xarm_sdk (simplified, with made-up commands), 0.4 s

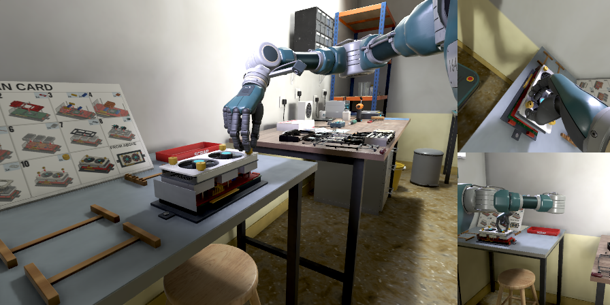R 437 -103 106, 0 0 -100, 9 100 0, 27, tips 15 26 124, 24 68 126, 6 68 125, -10 40 66, -22 39 60. Base. Camera 206 418 213, 47 -86 -22, -88 -48 -3
arm.set_servo_cartesian([437.5, -102.8, 105.6, 179.9, -0.1, 175.0])
arm.set_gripper_position(241)
arm.move_thumb(15.0, 25.6, 124.4)
arm.move_index(23.8, 67.7, 125.6)
arm.move_middle(6.3, 67.8, 125.3)
arm.move_ring(-10.0, 40.1, 65.8)
arm.move_little(-21.6, 39.4, 59.6)
base.move(0.0, 0.0, 0.0)

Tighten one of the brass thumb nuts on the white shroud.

arm.set_servo_cartesian([437.6, -103.3, 98.8, 180.0, -0.2, 179.7])
arm.set_gripper_position(245)
arm.move_thumb(14.7, 25.0, 124.1)
arm.move_index(23.8, 67.6, 125.6)
arm.move_middle(5.8, 67.5, 125.5)
arm.move_little(-21.5, 39.4, 59.4)
base.move(0.2, 0.2, 0.0)
